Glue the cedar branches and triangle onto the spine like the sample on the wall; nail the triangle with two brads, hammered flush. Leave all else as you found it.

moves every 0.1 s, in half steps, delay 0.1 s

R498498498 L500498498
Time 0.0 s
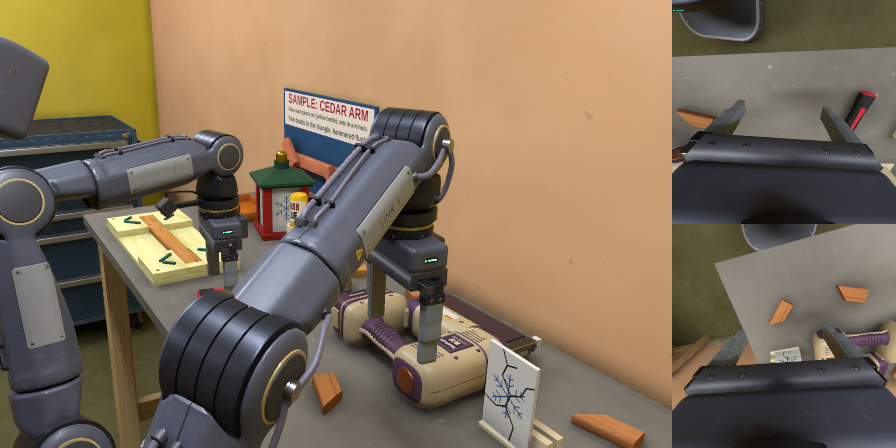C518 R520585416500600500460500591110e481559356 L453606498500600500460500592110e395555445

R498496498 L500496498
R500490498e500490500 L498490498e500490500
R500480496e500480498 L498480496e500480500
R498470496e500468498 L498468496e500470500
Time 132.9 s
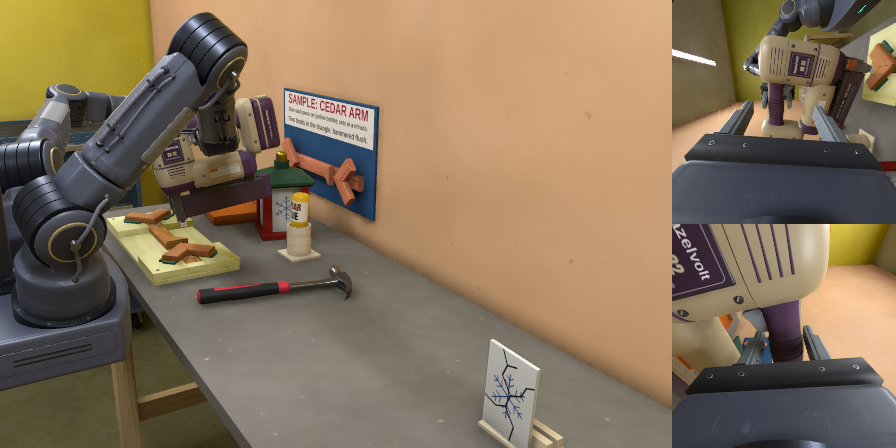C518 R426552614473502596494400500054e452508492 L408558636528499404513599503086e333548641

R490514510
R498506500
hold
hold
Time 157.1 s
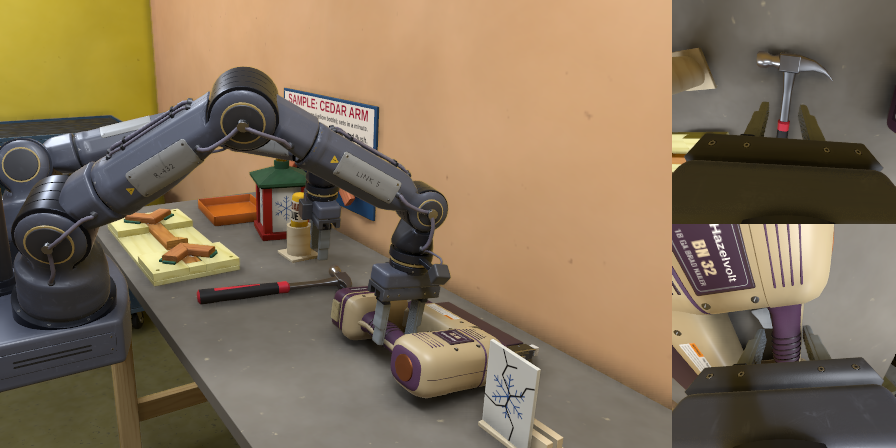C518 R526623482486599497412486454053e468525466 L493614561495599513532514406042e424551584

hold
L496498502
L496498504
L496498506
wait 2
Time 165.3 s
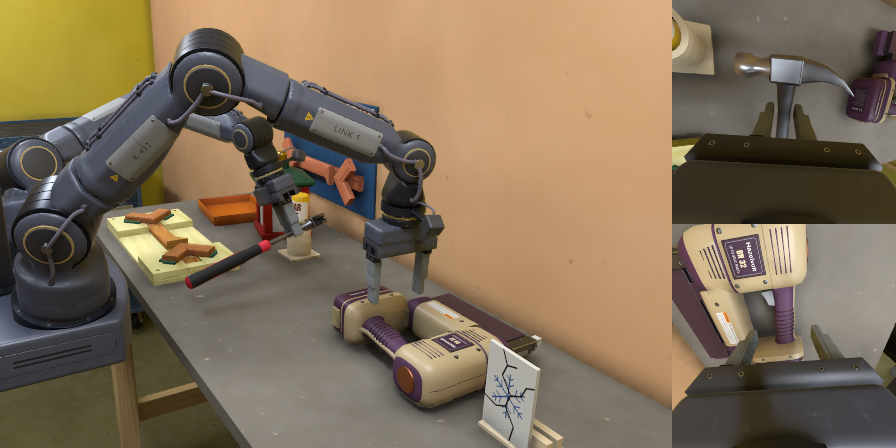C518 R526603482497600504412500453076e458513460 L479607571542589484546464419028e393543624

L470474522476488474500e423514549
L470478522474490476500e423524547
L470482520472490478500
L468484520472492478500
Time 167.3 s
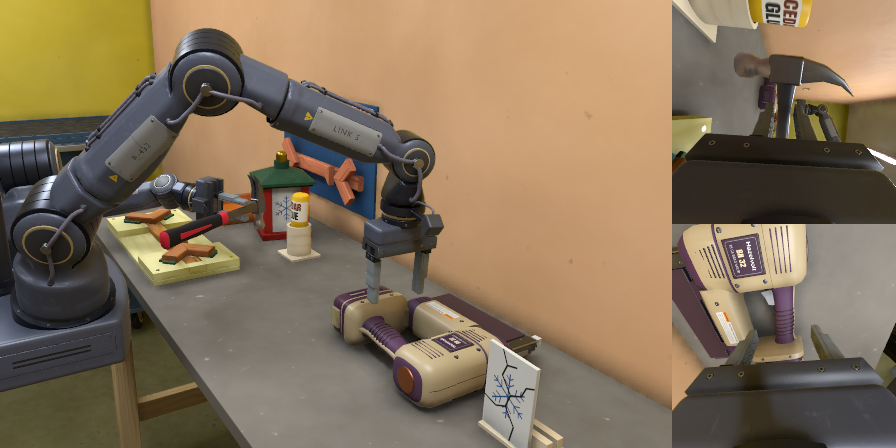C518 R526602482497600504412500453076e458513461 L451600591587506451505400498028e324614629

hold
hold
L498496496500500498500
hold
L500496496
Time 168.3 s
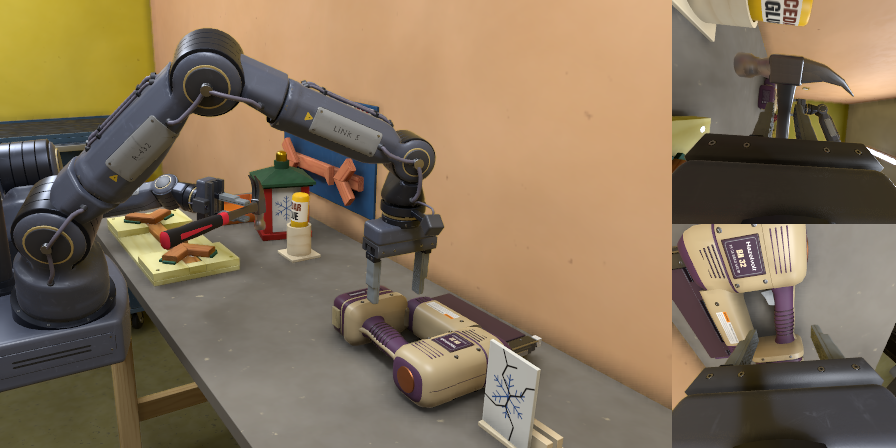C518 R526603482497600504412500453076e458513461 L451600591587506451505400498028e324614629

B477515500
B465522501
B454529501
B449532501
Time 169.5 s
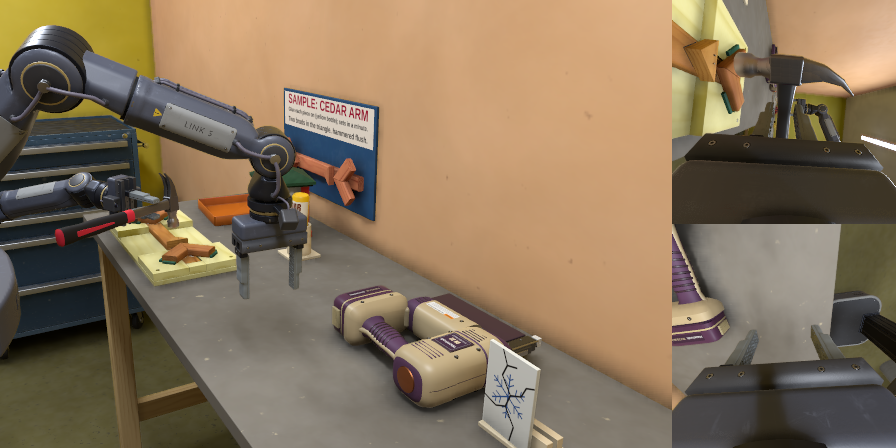C518 R474602485498600504412500452076e406513462 L398600593587505452505400498028e272614630

R502502498
hold
hold
hold
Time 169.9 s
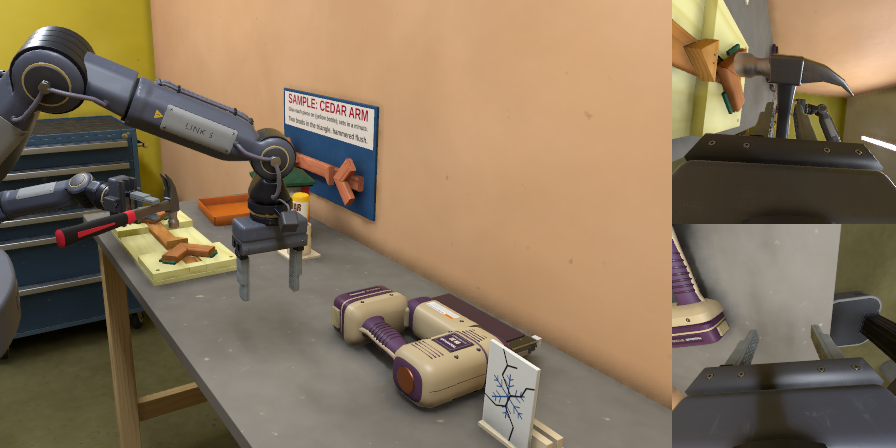C518 R474603484497600504412500452076e406513462 L399600592587506452505400498028e272614630

hold
hold
hold
hold
L506416496490500480500
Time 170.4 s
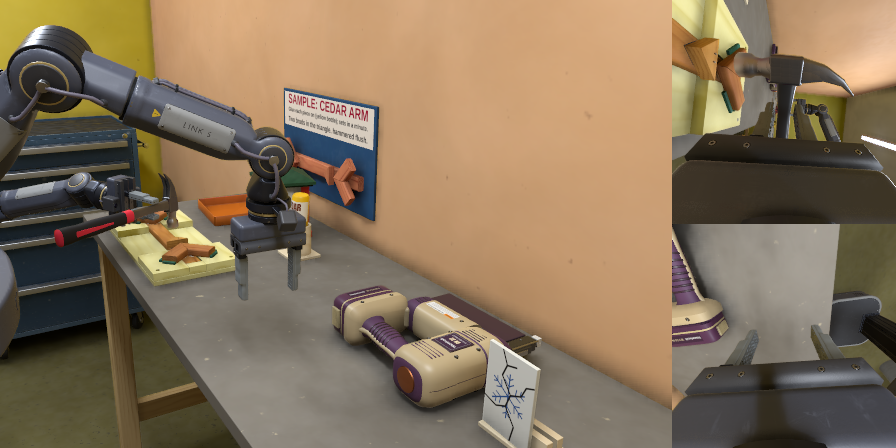C518 R474603484497600504412500452076e406513462 L399600592587506452505400498028e272614630

L512376496483500466500
L510522496496500492500
L504690498514498524500
L498564500504498508500e490522482
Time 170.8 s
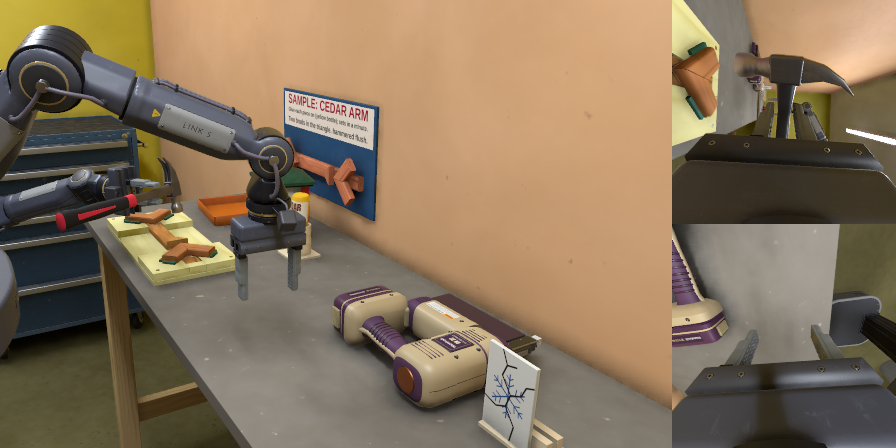C518 R474603484497600504412500452076e406512462 L401598592588498452498400501028e276619627

L496352498486500478500e526480522
L496444500494502494500
L496648496514502522500
L498554502502500504500
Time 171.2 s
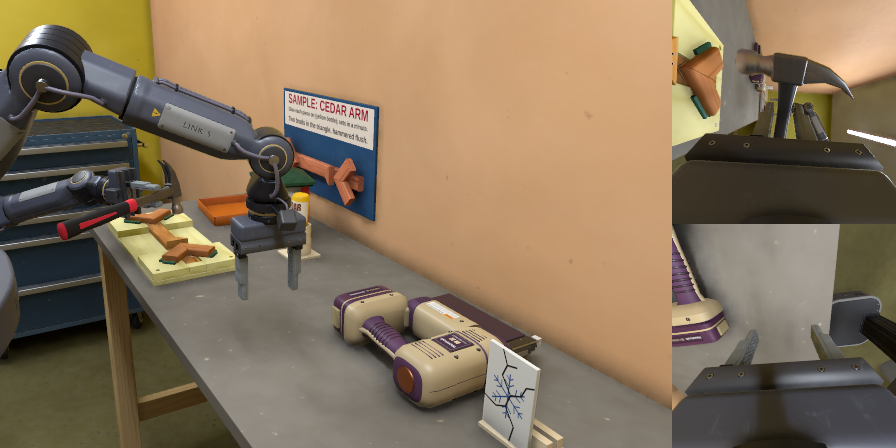C518 R474603484497600504412500452076e406512462 L401599592588498452498400501028e276619627

L496350498486500476500
L498444500496500494500e506482518
L496640496514500522500e480522478
L498554502504500506500e492522482
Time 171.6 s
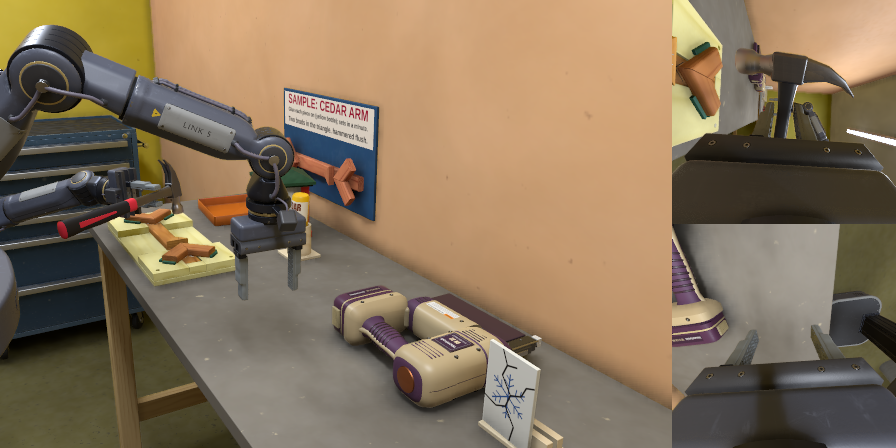C518 R474603484497600504412500452076e406512462 L401599592588498452498400501028e275619627

L496348498486500478500e526476524
L498442500496500494500
L496650496514500522500
L498556500502500506500
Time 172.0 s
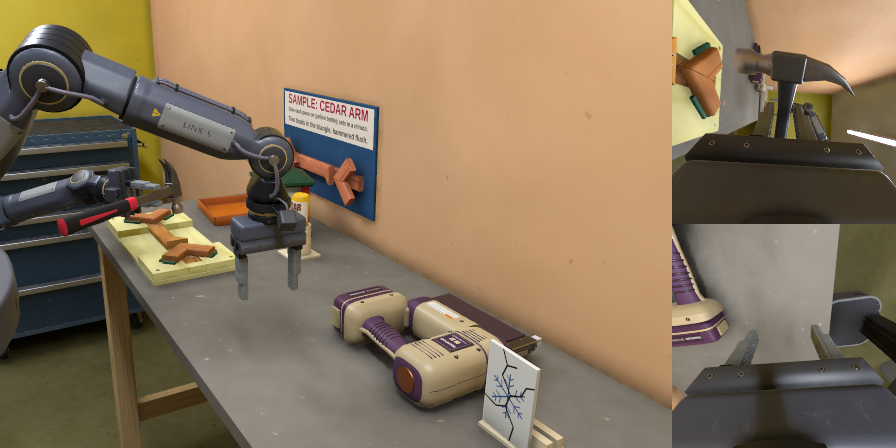C518 R474603484497600504412500452076e406512462 L401599592588499452499400500028e276619627

L496342496486500476500
L498444498496500494500e508486514
L496644498514500520500e480530470
L498554502502500504500e494528478
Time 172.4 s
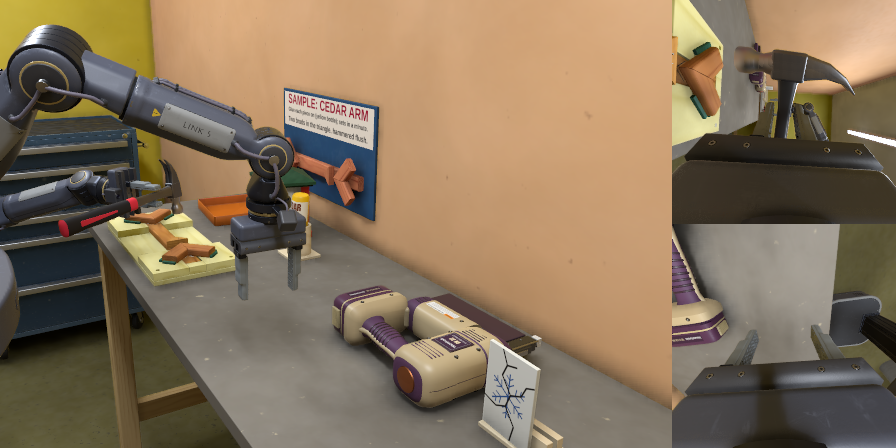C518 R474603484497600504412500452076e406512462 L401599592588499452499400501027e275618627

L496348498486500476500e528476526
L498442498496500494500e508484516
L496642496514500522500e480524474
L498552502502500506500e494522480
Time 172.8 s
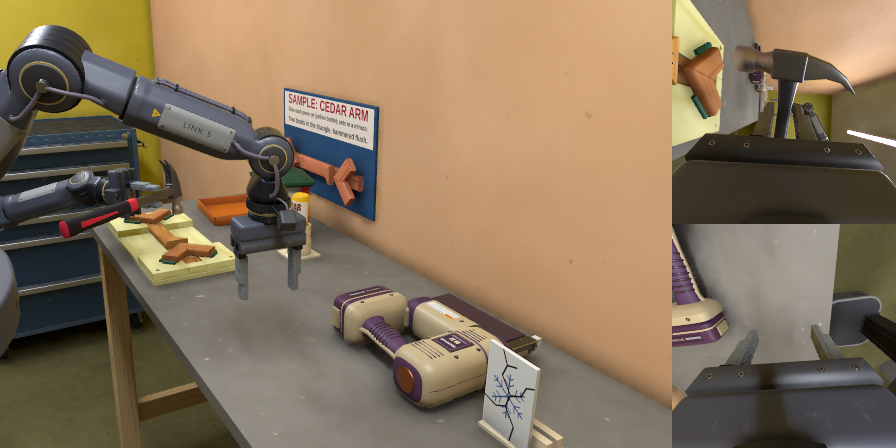C518 R474602484497600504412500452076e406512462 L401599592588498452499400501027e275619627

L496344498486502476500e528476526
L498440500496500492500e510484516
L496646496514500520500e480526474
L498556502504500506500e492524480
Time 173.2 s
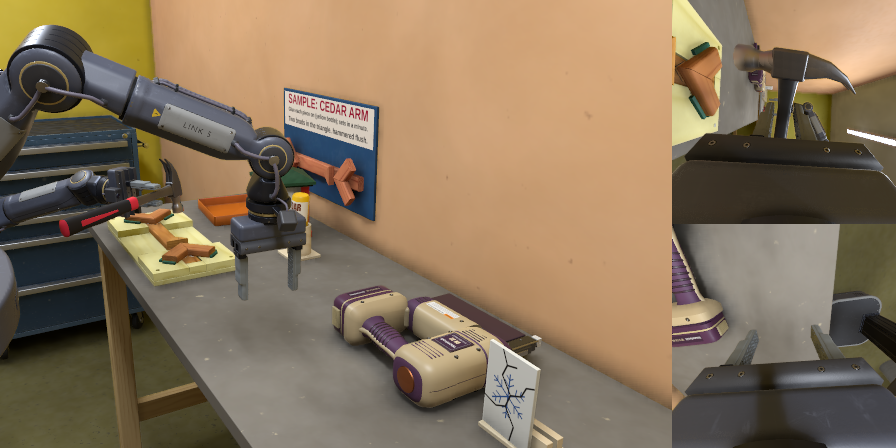C518 R474603484497600504412500452076e406512462 L401599592588498452498400500027e276619627

L496350498486502478500e528476526
L498446498496500494500e508482516
L496646496514500522500e478524474
L498554500504500506500e492524480
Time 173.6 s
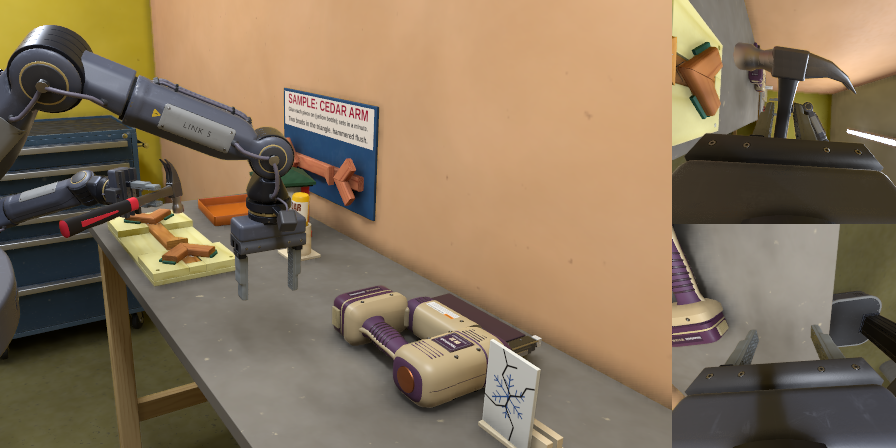C518 R474603484497600504412500452076e406512462 L401599592588498452498400501027e276619627

L496330500486500476500e529466534
L496346498492500488500
L496502496510500514500
L498586500512500520500
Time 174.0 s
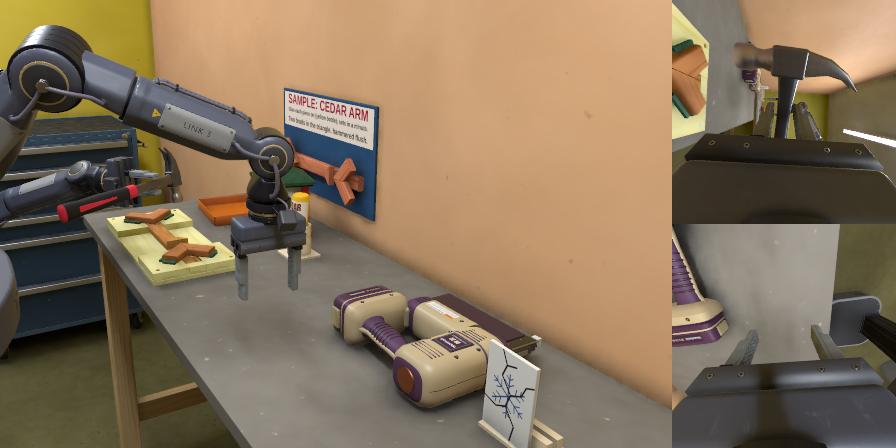C518 R474603484497600504412500452076e406512462 L401587592588496452496400502027e276615630

L498570500
L496534498502500500500
L498514498
L498502498
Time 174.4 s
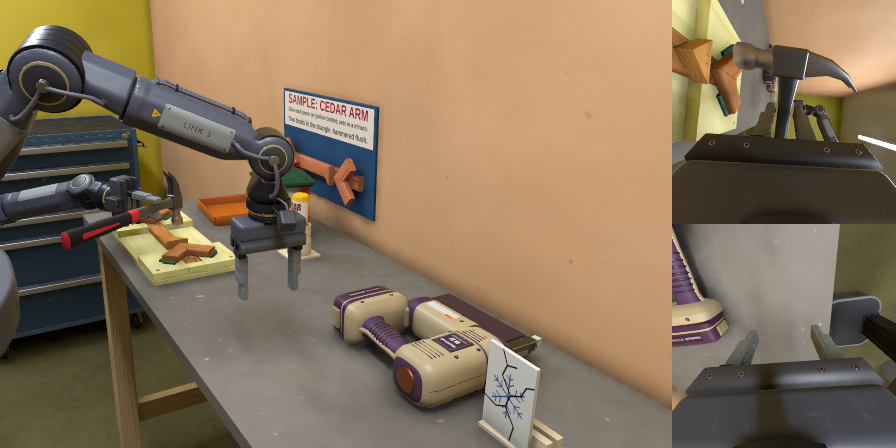C518 R474602484497600504412500452076e406513462 L401600592588503452503400499027e274616629

hold
hold
L494416492490500482500
L490374486484500472500
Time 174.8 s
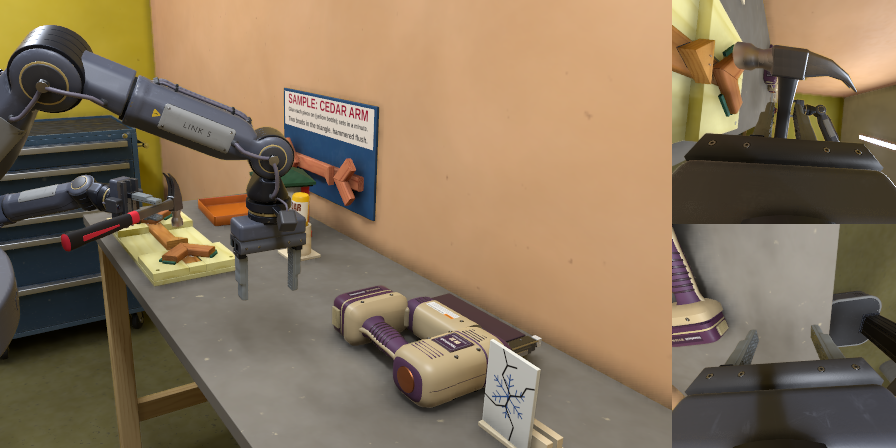C518 R474602484497600504412500452076e406512462 L401600592588503452503400499027e274616629

L492522486500500494500
L496692494516500524500e473554450
L498560500502500506500e492528478
L496348498486500478500e526474528
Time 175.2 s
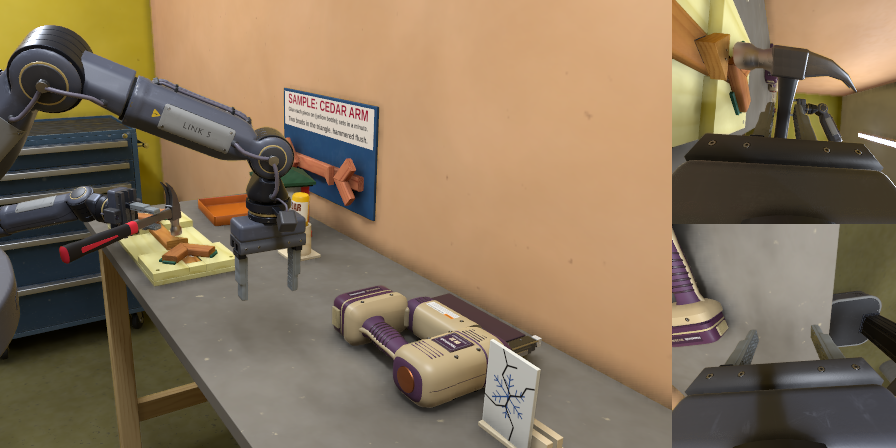C518 R474603484497600504412500452076e406513462 L400609590588502452502400498028e272623623

L498440498496500494500e510480518
L496648496516502522500e480524474
L498558502504500506500e492526480
L496346498486500476500e528476526
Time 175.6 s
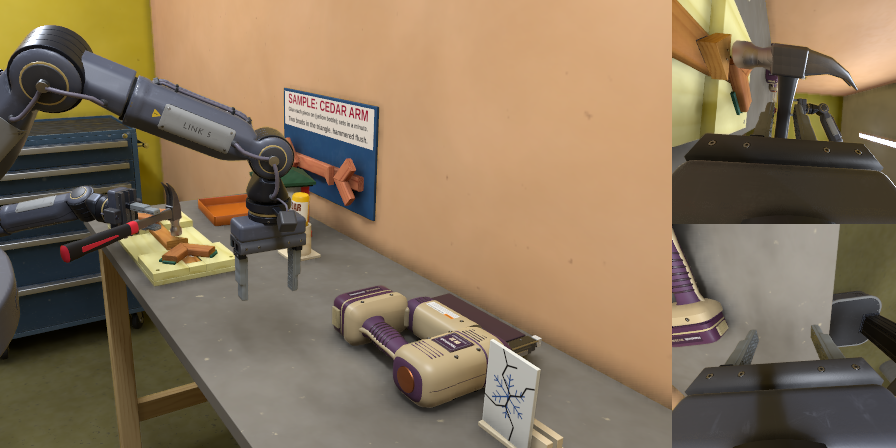C518 R474603484497600504412500452076e406513462 L400609590587503452502400498027e272622623

L498440498494500494500e508482516
L496644496514500522500e480524474
L498556502504500506500e492524480
L496346498486500476500e528476528
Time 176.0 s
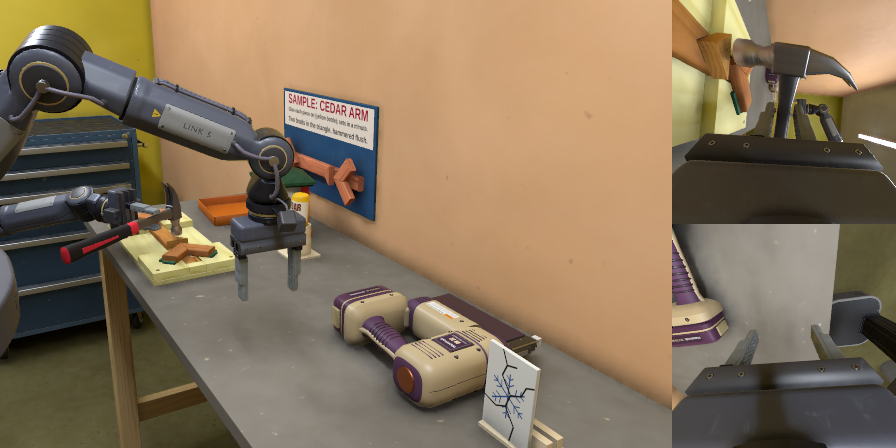C518 R474603484497600504412500452076e406513462 L400609590588503452502400498028e272623623

L498444498496500494500e508482518
L496646496514500522500e478524474
L498554502504500506500e492522480
L496352498488502478500
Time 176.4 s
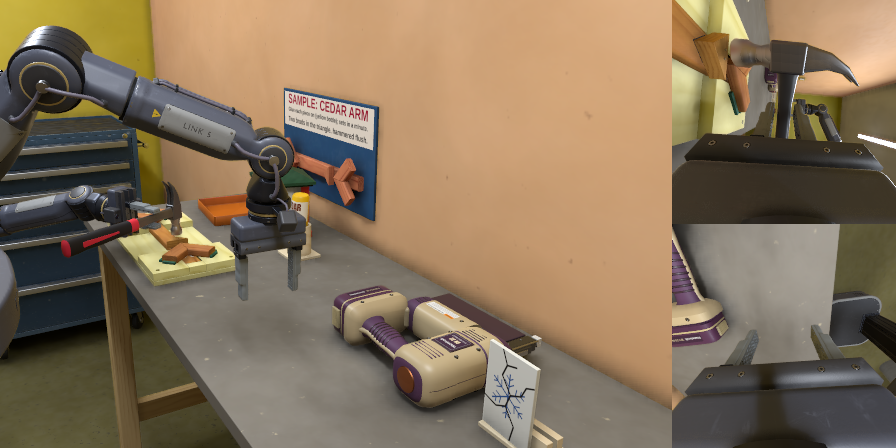C518 R474603484497600504412500452076e406513462 L400609590588503452502400499027e272623623

L498440498496502494500
L496642496514500520500
L498552502502498504500
L496344498486500476500e528478526
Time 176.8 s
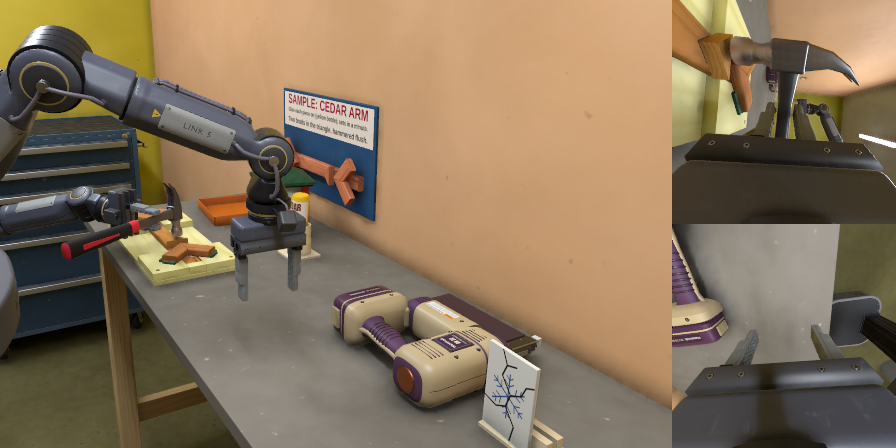C518 R474603484497600504412500452076e406513462 L400609590588502452502400498027e272622623

L498444498496502494500e510486514
L496648496514500522500e478528470
L498556502504500506500e492524480
L496346498488500476500e528476528
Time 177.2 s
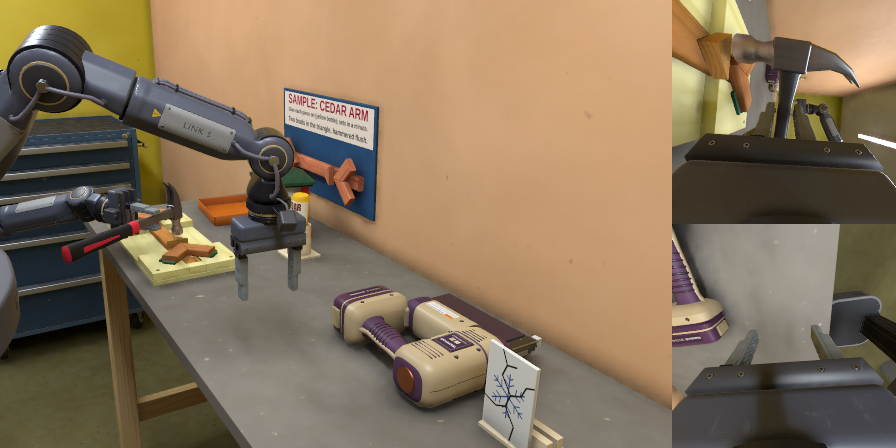C518 R474603484497600504412500452076e406512462 L400609590588503452502400499027e272623623

L498440498496500492500
L496648496514500522500
L498550502502500506500
L496334500488502476500
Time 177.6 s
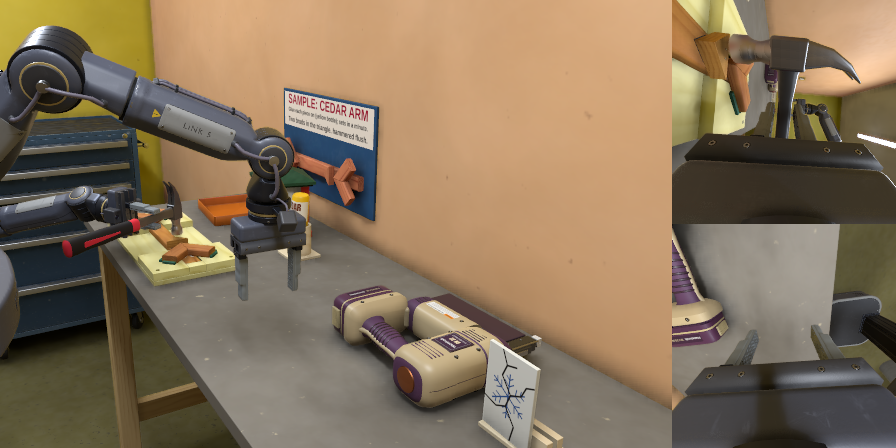C518 R474603484497600504412500452076e406513462 L400609590588503452502400499027e272623623

L496346498492502488500e523430558
L496508494512500516500
L498586500512498520500
L496566500
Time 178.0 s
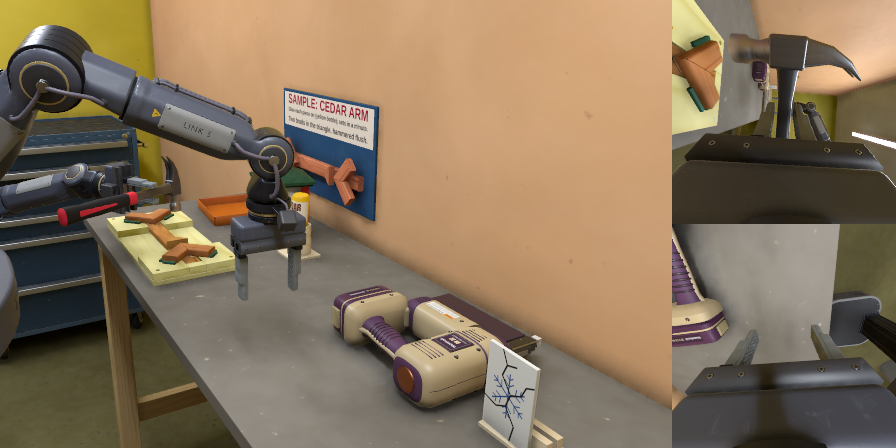C518 R474603484497600504412500452076e406512462 L400593590588502452502400499026e274612631

L496534498
L498514498
hold
hold
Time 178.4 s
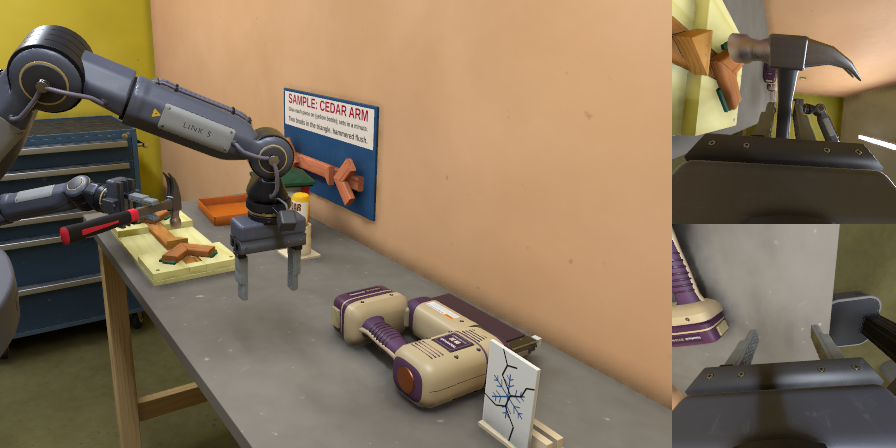C518 R474602484497600504412500452076e406512462 L400600590588503452503400499026e273616629

L498498500
hold
hold
L498416492492500482500
L498374486486500470500
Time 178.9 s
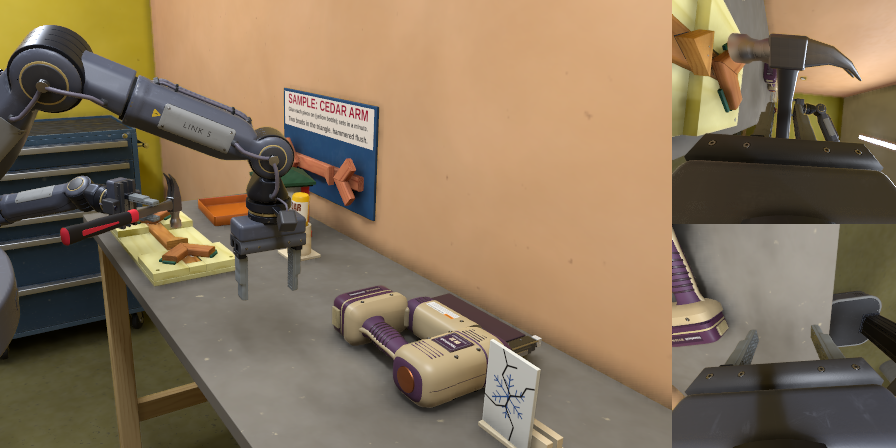C518 R474602484497600504412500452076e406512462 L400600590588503452503400499026e273616628

L498524488500500496500
L498690496516500524500e475556450
L498564500504500508500e490528478
L496350498488500478500e528476526
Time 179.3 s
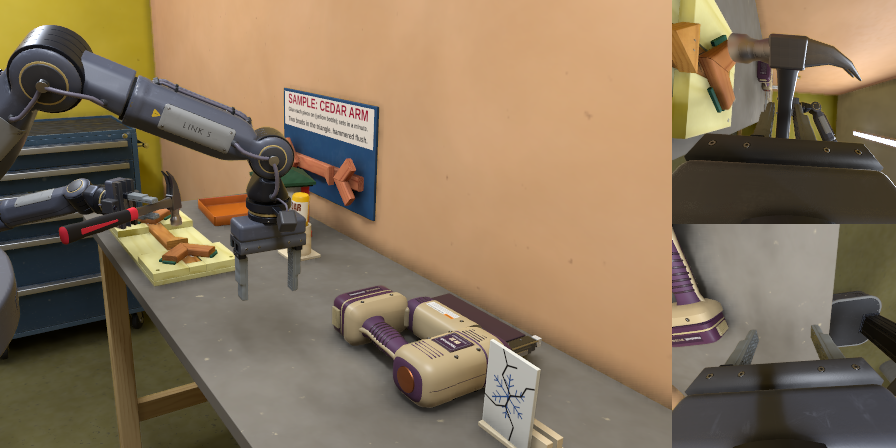C518 R474603484497600504412500452076e406513462 L400605588588501452501400499026e272622624

L496438500496500494500e508474522
L496646498514502520500e478524474
L498556500502500506500e492526480
L498346498486500478500
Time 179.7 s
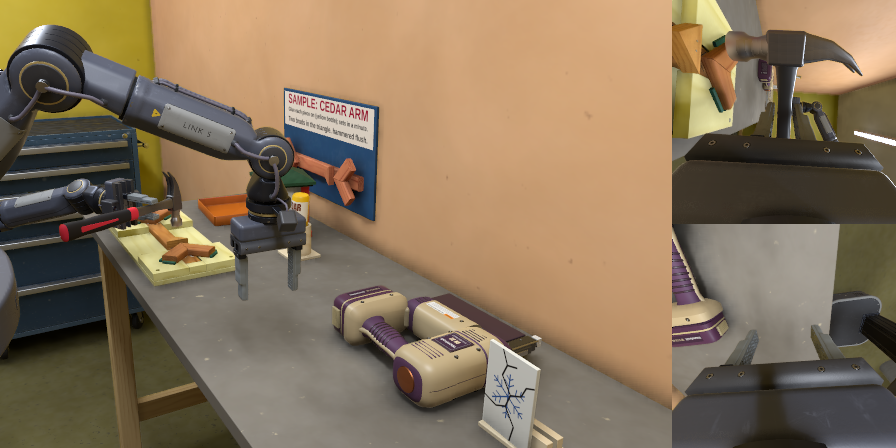C518 R474603484497600504412500452076e406513462 L400606589588501452501400499026e272622623

L498440498496500494500
L496642496516500520500
L496558500504500506500
L496334498486502476500e530468532
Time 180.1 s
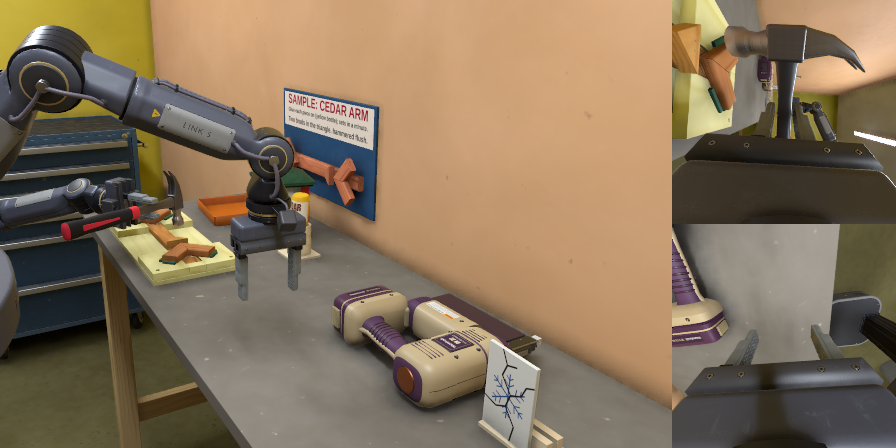C518 R474603484497600504412500452076e406513462 L400605589588501452501400499026e272622624

L496344496492502488500e525426560
L496502494510500514500
L498586500512498520500
L498566502506500508500
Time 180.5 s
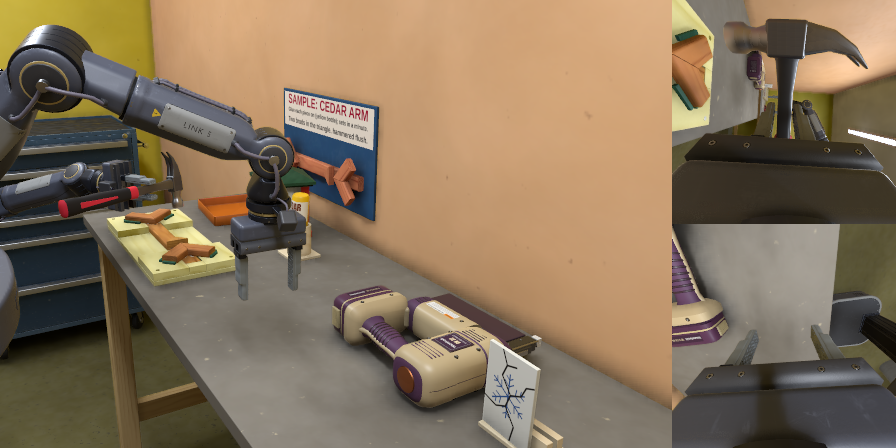C518 R474603484497600504412500452076e406512462 L400590588588499452499400501025e274612632

L498536500
L498516498
hold
hold
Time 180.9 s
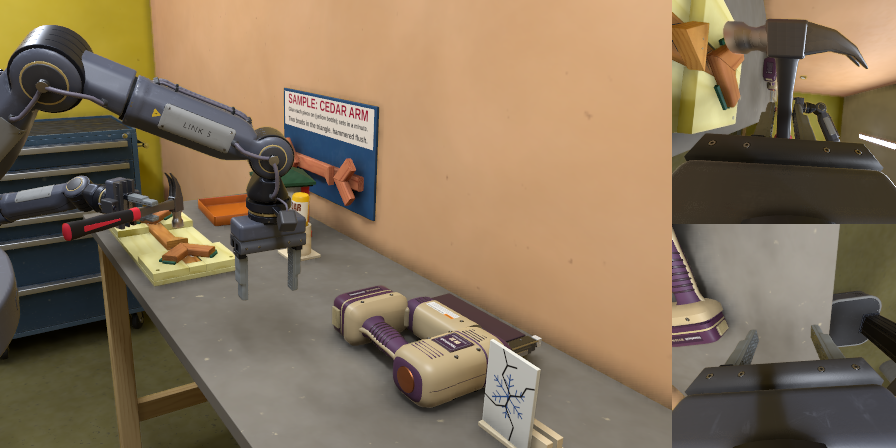C518 R474602484497600504412500452076e406512462 L400600588588503452503400499025e273615629

hold
L498496500502500498500
L498494500
L498484498
L500476492502502500500
L508482472508510504500
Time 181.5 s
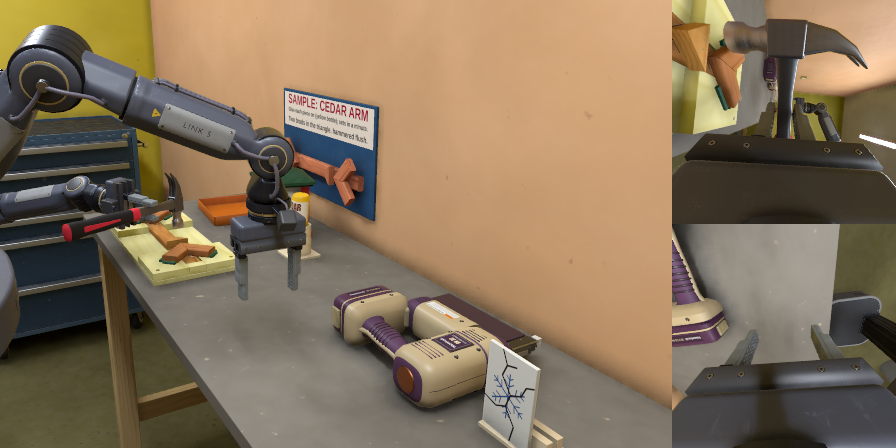C518 R474603484497600504412500452076e406512462 L400599588588503452503400499025e273615629

L519494450512518508500
L527504430516526512500
L529510424518528514500
L529512424518530514500
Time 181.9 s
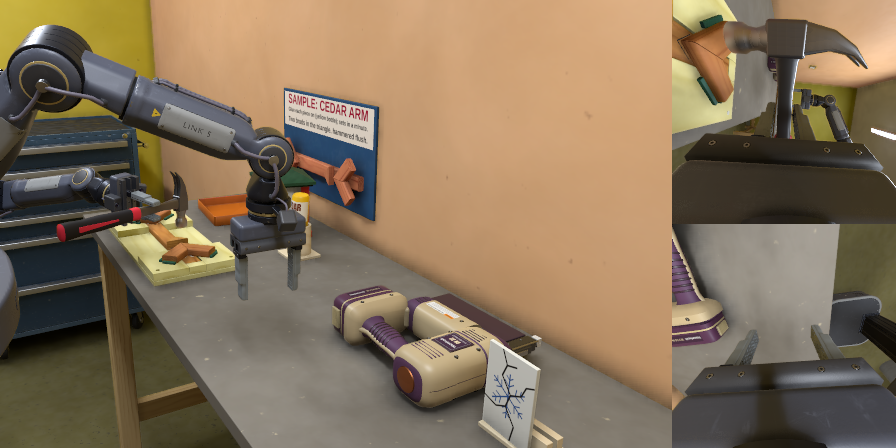C518 R474602484497600504412500452076e406512462 L404598580581512443509401491025e283605637

L527512426518528512500e596462513
L525510430516528512500e596470503
L523508438514524510500
L517504454512518506500
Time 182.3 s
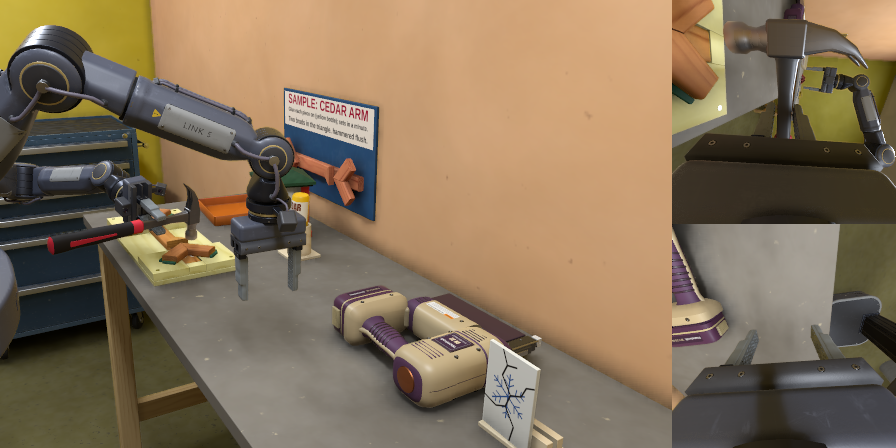C518 R474603484497600504412500452076e406513462 L410602564565528430516404477025e302596640

L508502470508512504500
L502498488
hold
hold
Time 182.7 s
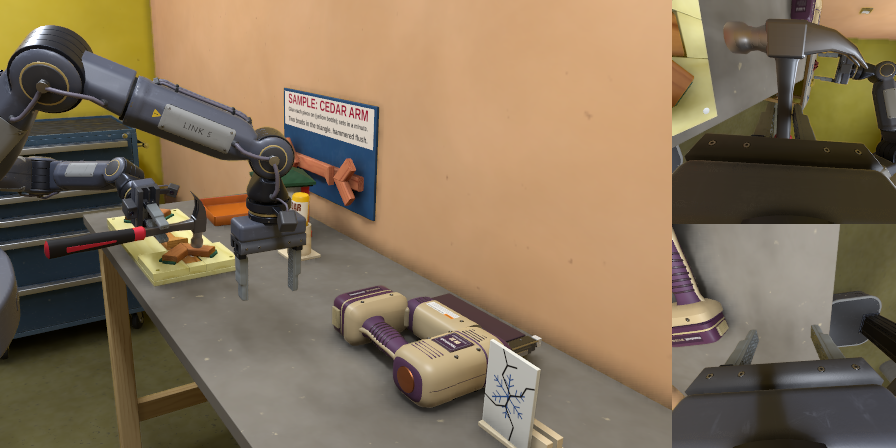C518 R474603484497600504412500452076e406512462 L413603557556535425518406471025e312593640

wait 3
L496498502
hold
hold
L498496500
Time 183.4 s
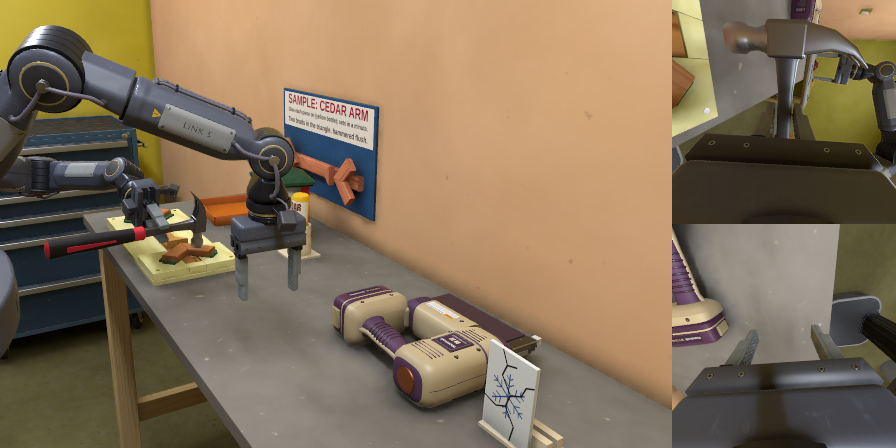C518 R474603484497600504412500452076e406513462 L413603558557534425518406471025e312593640

hold
B501500500
B506496500
B517489500
B530482500
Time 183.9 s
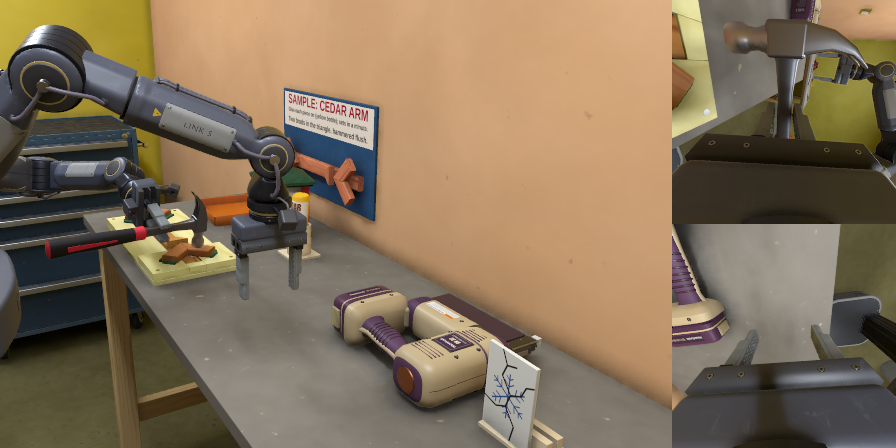C518 R475602484498600504412500452076e407513462 L414603558557534425518406471025e313593640

B542475500
B549470500
B553467500
B554467499
